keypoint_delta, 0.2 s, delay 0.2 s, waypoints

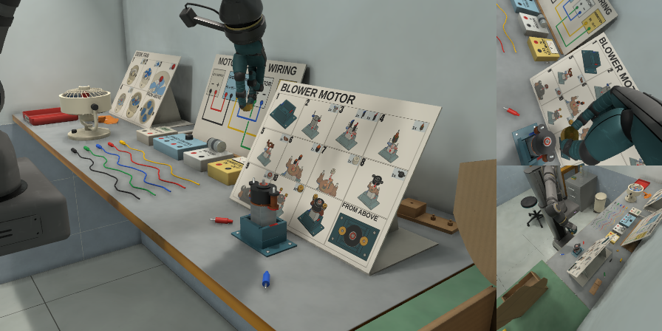R -3 140 802, -9 99 -10, 45 13 88, 8, tips 13 25 104, 13 53 105, 6 37 53. Base. Camera 411, 0 30 95, 100 1 0

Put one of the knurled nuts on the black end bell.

R532581489490502519494500498t501507498i501494498m500500500 B500500500
